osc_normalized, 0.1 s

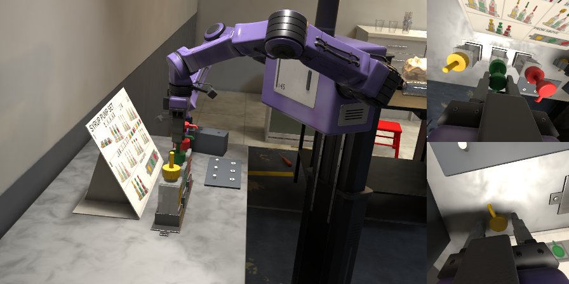R 309 -360 23, 0 0 -100, 53 85 0, 58. L 451 -89 218, 0 0 -100, -53 -85 0, 36. Base. Camera 1027 1123 705, -47 -81 -35, -88 47 8

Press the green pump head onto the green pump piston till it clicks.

[0.000, 0.000, 0.000, 0.000, 0.000, 0.000, -0.24, 0.001, 0.004, 0.019, 0.000, 0.000, 0.000, 0.44, 0.000, 0.000, 0.000]
